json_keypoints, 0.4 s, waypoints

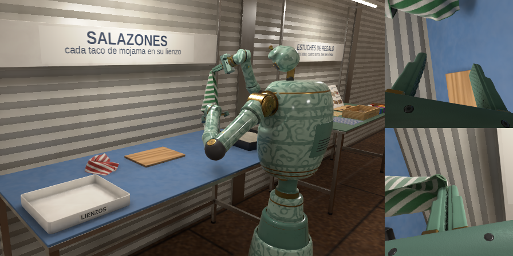R 573 -13 524, 88 20 -42, 43 0 90, 2. L 411 203 237, 67 -54 -50, -39 32 -87, 59. Base. Camera -795 1474 643, 70 -67 -24, -69 -73 2
{"right": {"points": [466.8, -37.0, 574.8, 568.0, -12.5, 514.1, 577.5, -12.5, 533.8]}, "left": {"points": [330.0, 268.3, 297.1, 395.4, 215.6, 202.8, 426.0, 190.5, 271.0]}, "base": [0.0, 0.0, 0.000]}

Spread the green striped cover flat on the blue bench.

{"right": {"points": [466.8, -37.1, 574.8, 568.3, -12.6, 514.8, 577.1, -12.6, 533.2]}, "left": {"points": [329.9, 268.3, 297.1, 395.3, 215.6, 202.8, 425.9, 190.5, 271.0]}, "base": [0.0, 0.2, 0.000]}
